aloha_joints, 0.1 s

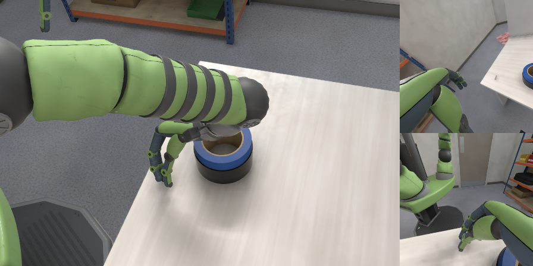R joints 9 32 -14 95 12 85 -105, 464 -361 30, -50 -6 -86, -6 100 -3, 5, tips 15 30 146, 23 49 144, 6 50 144. L joints -59 23 -11 94 -43 58 65, 512 -99 276, 0 0 -100, -100 0 0, 118, tips 15 27 141, 23 -110 144, 6 -110 144. Torso joints 327. Camera 309 -742 688, 33 50 -80, 75 -66 -10
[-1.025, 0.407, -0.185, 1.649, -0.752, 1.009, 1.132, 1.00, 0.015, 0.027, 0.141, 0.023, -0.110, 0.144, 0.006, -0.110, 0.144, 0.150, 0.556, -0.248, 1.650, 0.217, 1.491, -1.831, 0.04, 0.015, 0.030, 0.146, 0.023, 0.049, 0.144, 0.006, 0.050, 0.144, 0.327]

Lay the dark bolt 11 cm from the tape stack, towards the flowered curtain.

[-1.025, 0.407, -0.185, 1.649, -0.752, 1.009, 1.132, 1.00, 0.015, 0.027, 0.141, 0.023, -0.110, 0.144, 0.006, -0.110, 0.144, 0.148, 0.536, -0.248, 1.644, 0.213, 1.516, -1.824, 0.00, 0.015, 0.034, 0.146, 0.023, 0.047, 0.143, 0.006, 0.048, 0.143, 0.327]
